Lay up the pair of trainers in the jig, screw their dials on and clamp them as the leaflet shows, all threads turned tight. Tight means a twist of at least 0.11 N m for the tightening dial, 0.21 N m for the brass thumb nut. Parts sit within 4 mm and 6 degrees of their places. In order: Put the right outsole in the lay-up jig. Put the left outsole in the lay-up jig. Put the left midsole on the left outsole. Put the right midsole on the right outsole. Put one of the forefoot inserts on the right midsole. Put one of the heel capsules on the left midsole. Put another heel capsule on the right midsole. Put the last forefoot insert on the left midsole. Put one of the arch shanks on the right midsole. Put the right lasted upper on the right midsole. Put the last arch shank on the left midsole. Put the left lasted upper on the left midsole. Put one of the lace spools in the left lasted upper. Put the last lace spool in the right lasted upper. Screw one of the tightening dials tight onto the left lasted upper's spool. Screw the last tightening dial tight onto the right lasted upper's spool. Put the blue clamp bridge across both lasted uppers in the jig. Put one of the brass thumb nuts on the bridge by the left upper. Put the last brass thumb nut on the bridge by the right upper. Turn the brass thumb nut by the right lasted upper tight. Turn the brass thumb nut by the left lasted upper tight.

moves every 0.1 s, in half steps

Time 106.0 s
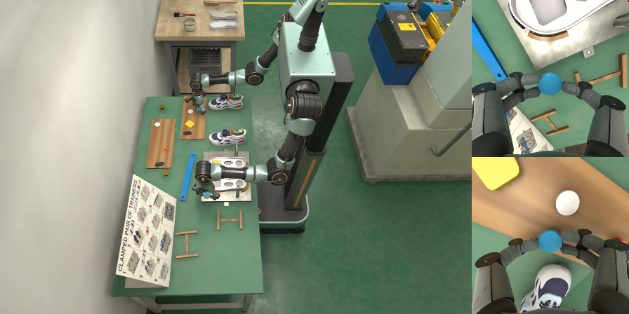C557 R449855564500600500448499585029t500475629i512522630m488522630e527780562 L471840416501600500591499459030t500525629i512478630m488478630e550784419

L583506581499466494500
L592508573500466492500
L595506561500468490500
L601506552499468486500
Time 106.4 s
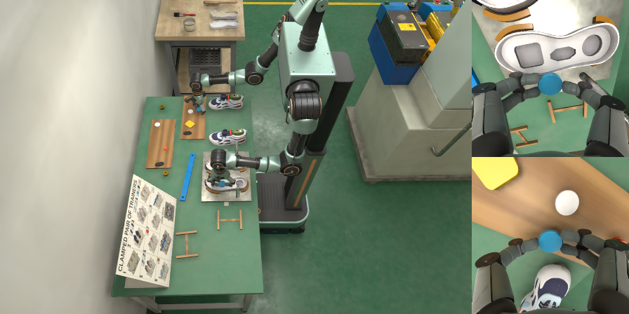C557 R449856564500600500448500585029t500475629i512522630m488522630e527779562 L490842432506600500598494483030t500525629i512478630m488478630e566788431

L597506543499470486500
L584506531497474488500
L560504518498482490500
L533500509499490494500
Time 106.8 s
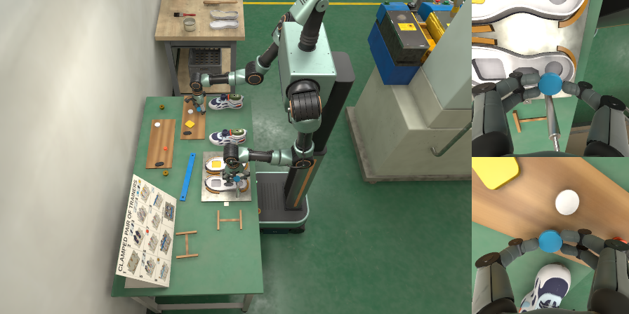C557 R449855564500600500448500585029t500475629i512522630m488522630e527779562 L507843439514599500599486501030t500525629i512478630m488478630e578787439

L511500503
hold
hold
L502498500
